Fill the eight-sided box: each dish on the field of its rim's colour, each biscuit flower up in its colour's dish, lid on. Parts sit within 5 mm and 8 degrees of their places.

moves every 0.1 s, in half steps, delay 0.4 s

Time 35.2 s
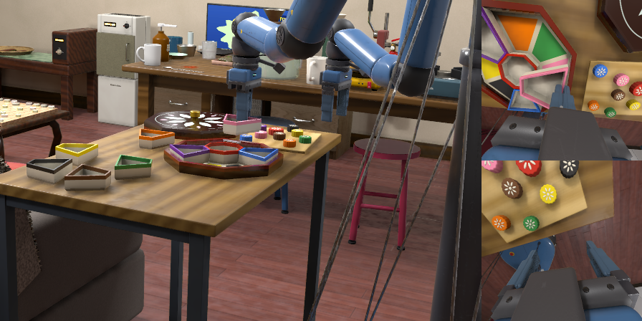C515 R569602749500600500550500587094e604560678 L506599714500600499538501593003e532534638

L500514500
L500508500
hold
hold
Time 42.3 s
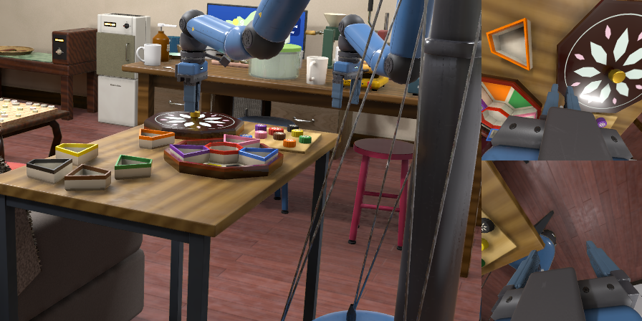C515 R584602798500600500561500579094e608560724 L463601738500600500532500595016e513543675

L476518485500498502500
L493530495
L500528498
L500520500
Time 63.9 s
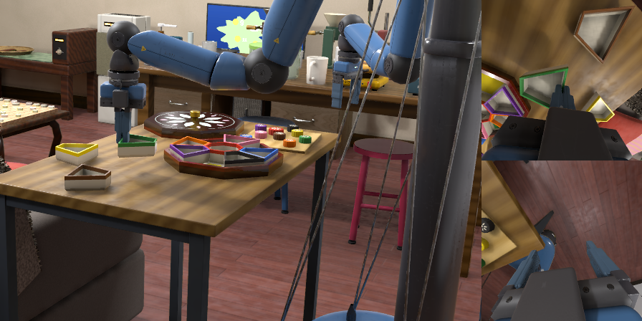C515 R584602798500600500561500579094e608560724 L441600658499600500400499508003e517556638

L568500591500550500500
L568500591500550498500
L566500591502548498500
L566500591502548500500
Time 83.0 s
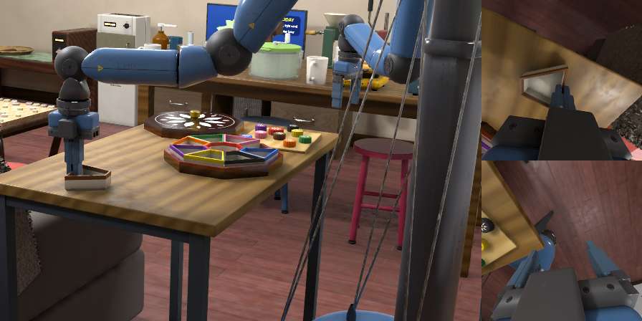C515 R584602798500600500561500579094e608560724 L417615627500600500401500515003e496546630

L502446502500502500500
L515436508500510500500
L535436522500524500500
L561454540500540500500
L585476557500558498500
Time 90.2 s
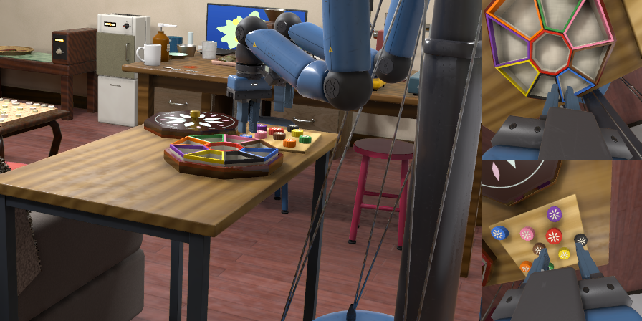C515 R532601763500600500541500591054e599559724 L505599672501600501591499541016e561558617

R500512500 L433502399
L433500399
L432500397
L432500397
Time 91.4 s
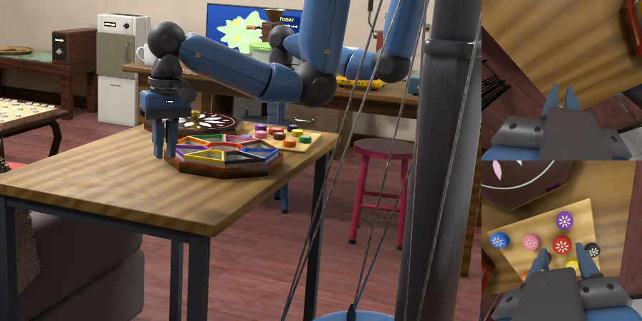C515 R530610762500600500540500592054e600560723 L462599607500600501591499541016e534560628

hold
hold
hold
R500508500500500500494
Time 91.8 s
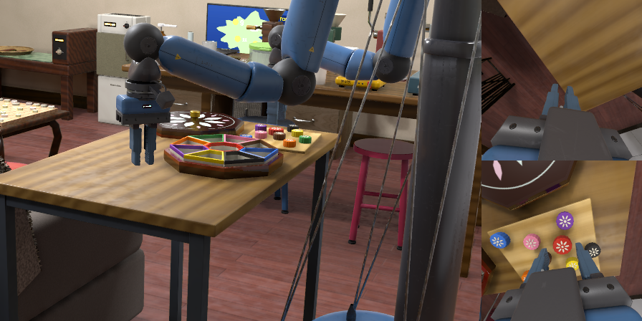C515 R530610762500600500540500592054e600560723 L456599598500600501591499541016e529559625

R502518500500500498500
R502528500 L500498500
R500530500
R500524500
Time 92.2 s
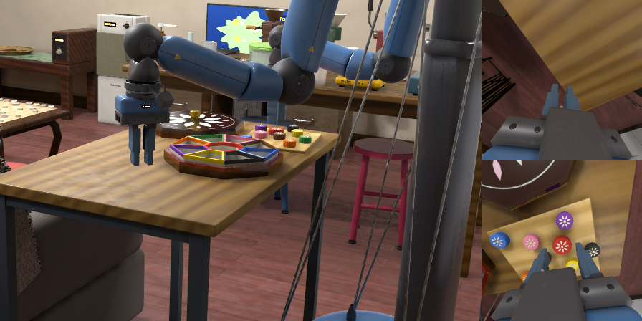C515 R530610762500600500540500592054e600560723 L456599598500600500591500541016e529559625

R500516500
hold
hold
hold
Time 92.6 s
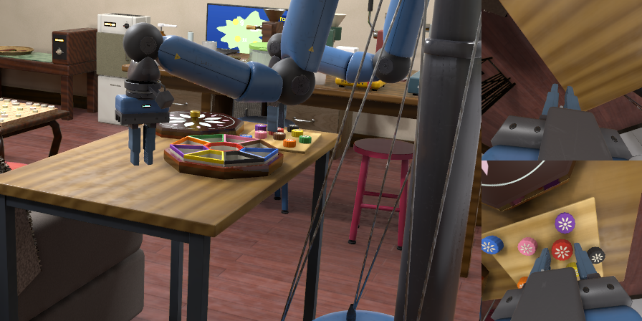C515 R531616762501600500540500592048e600560723 L456599598500600500591500541016e529559625

R502500500500500500493
hold
hold
hold
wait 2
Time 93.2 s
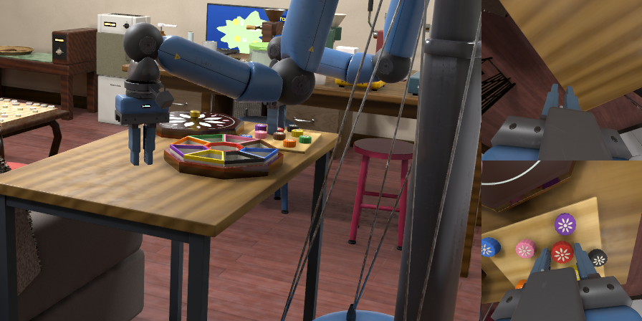C515 R531617762501600500540500592048e600560723 L456599598500600500591500541016e529559625

R500494500
R500486500
R498470496
R495448490
R485442469
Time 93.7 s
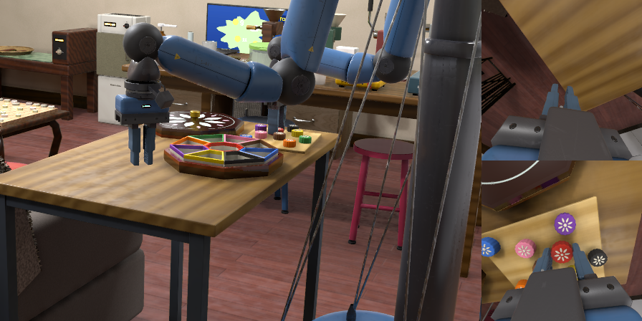C515 R531617762501600500540500592042e600560723 L456599598500600500591500541016e529559625

R472450443
R461466418500498500500
R453484401
R450496393
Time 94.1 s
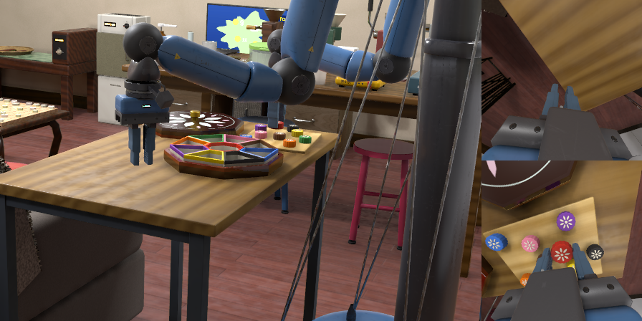C515 R529607759500600500540500592042e599560723 L456599598500600500591500541016e529559625

R448500391498498500500
R448500389
R448500389
R448500389498498500500
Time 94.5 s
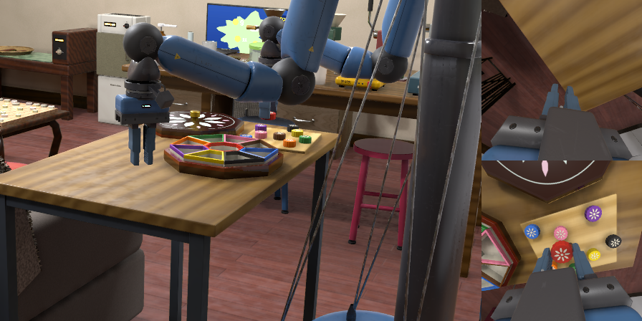C515 R521603742501600501539499592042e595559720 L456599598500600500591500541016e529559625

R448500389
R448500391500498502500
R448500395500498502500
R456500410498498500500
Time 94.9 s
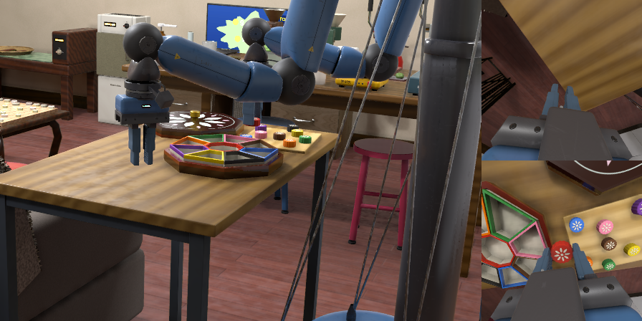C515 R510603717501600500538499592042e586557716 L456599598500600500591500541016e529559625

R467500433
R480504460
R492512483
R500516496
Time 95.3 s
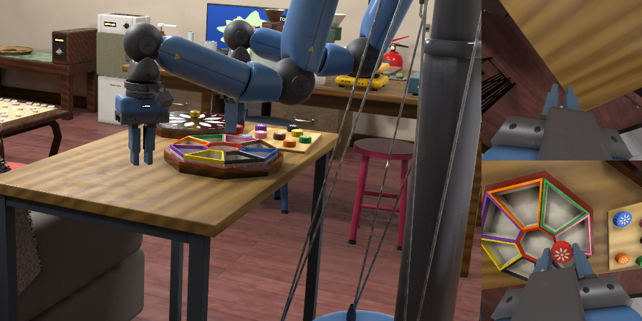C515 R498603694500600501537499593042e575553709 L456599598500600500591500541016e529559625

R500514500
R500508500
hold
hold
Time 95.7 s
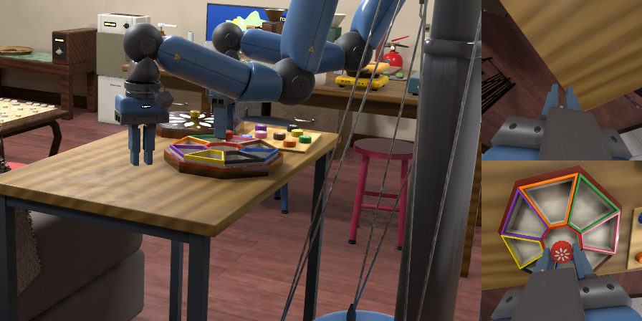C515 R495605686501600500537500593042e572551706 L456599598500600500591500541016e529559625

hold
R500506502
R500516502500498502500
R500526500
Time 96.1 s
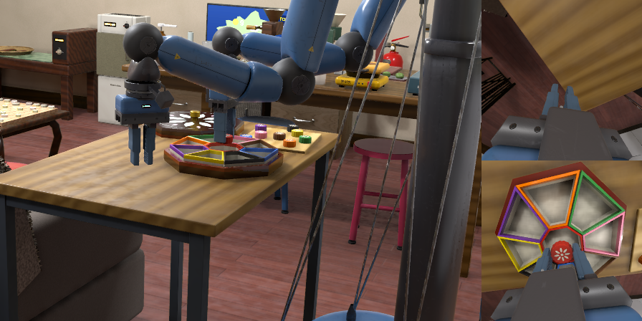C515 R495606686500600500536500593042e572551707 L456599598500600500591500541016e529559625

R502534500500500500500
R500532500
R500524500
R500514500
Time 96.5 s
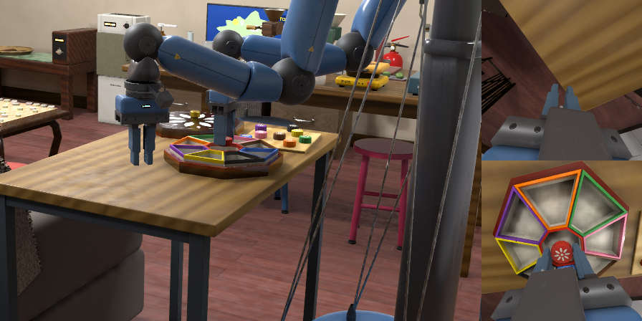C515 R495610687500600500536500593042e572551707 L456599598500600500591500541016e529559625

R500508500
hold
R500500500
hold
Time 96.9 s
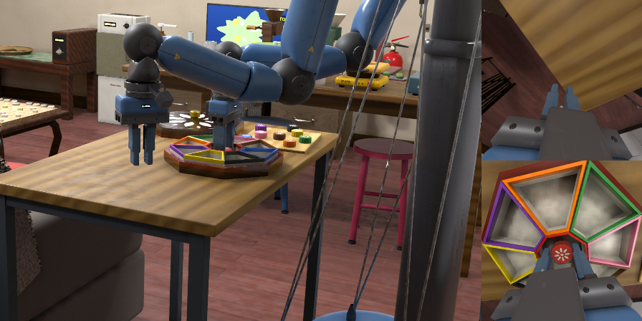C515 R495615687500600500536500593042e572551707 L456599598500600500591500541016e529559625

hold
R500498500500500500506
hold
R500496500
R500494500
R502490500
R502482500
R502460502
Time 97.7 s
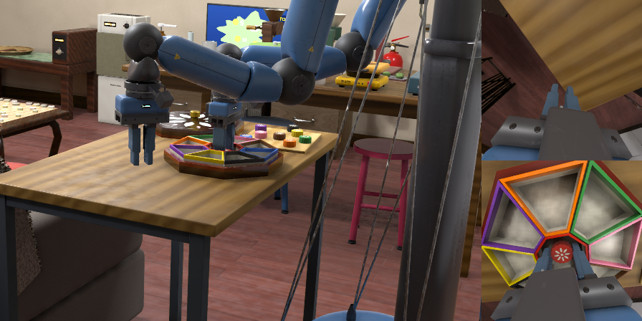C515 R495616687500600500536500593042e572551707 L456599598500600500591500541016e529559625

R505442506
R520444518500498500500
R538458536
R559476558500496500500
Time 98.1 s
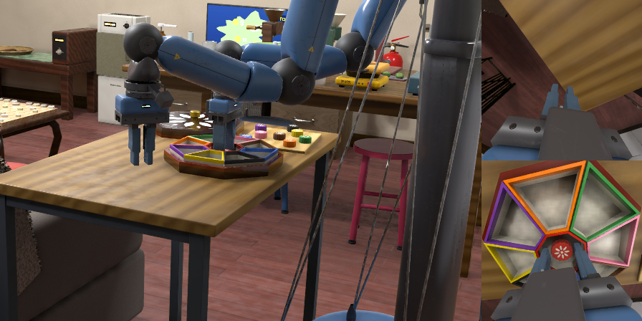C515 R495612687500600500536500593048e573551707 L456599598500600500591500541016e529559625

R575492576500496500500
R584500585500494498500
R586502587502494498500
R586502585502494500500
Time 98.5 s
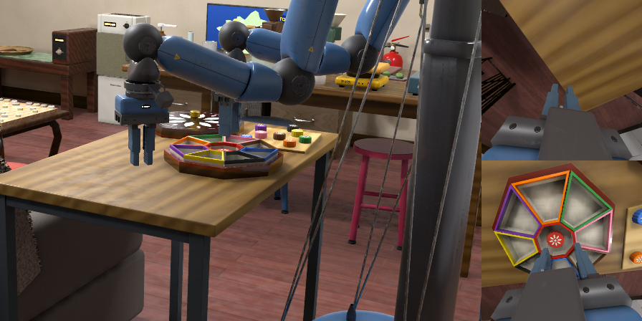C515 R501601692499600500535500594048e580555710 L456599597500600500591500541016e529559625

R586502585502494500500
R588502587502494498500
R586502587500494498500
R584502583500494500500
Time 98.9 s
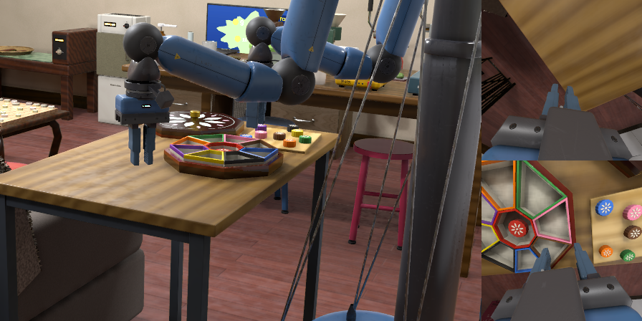C515 R519601711499600500531500595048e599560716 L456599598500600500591500541016e529559625

R579502578502496500500
R563504561502496498500
R543510544
R521528526
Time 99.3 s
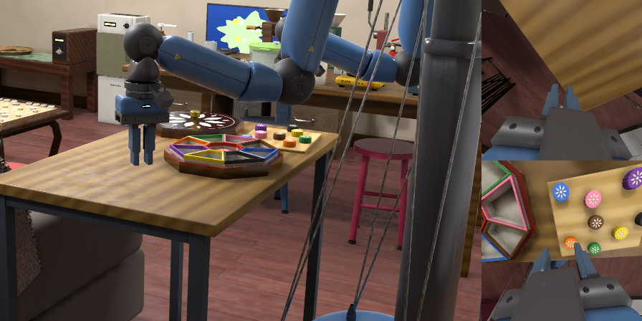C515 R537601729499600499526501596048e616560716 L456599598500600500591500541016e529559625

R507544509
R502538502
R500524500
R500512500
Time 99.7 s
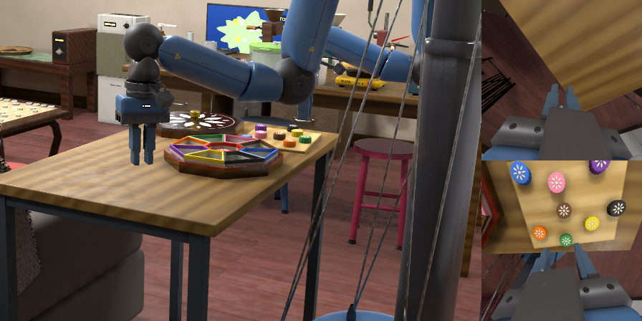C515 R550604741500600499524501597048e622560712 L456599598500600500591500541016e529559625

hold
hold
hold
R500508500500498500492
